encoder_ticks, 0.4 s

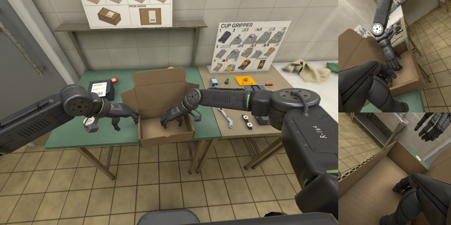R joints 77 30 -105 79 118 -42 -62, 511 -49 865, 0 1 -100, -3 100 1, 60, tips 13 4 104, 17 73 106, 3 79 105, -11 80 102, -24 81 90. L joints 56 58 -63 120 79 -60 -8, 444 134 987, 0 0 -100, -44 90 0, 56, tips 12 -5 104, 18 -74 105, 3 -74 105, -11 -74 102, -23 -76 91. Torso joints 771. Base. Camera 127 -5 1436, 63 -5 -77, -7 -100 0
2920,2390,852,2947,3391,1574,1347,60,13,4,104,17,73,106,3,79,105,-11,80,102,-24,81,90,2687,2703,1333,3414,2941,1366,1960,56,12,-5,104,18,-74,105,3,-74,105,-11,-74,102,-23,-76,91,771,0,0,2048

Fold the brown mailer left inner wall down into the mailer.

2907,2353,858,2894,3382,1582,1329,66,13,1,105,17,79,106,3,79,105,-11,80,102,-24,80,90,2689,2719,1342,3383,2978,1366,1911,60,12,-3,104,18,-76,105,3,-75,105,-11,-76,102,-23,-76,92,770,0,0,2048
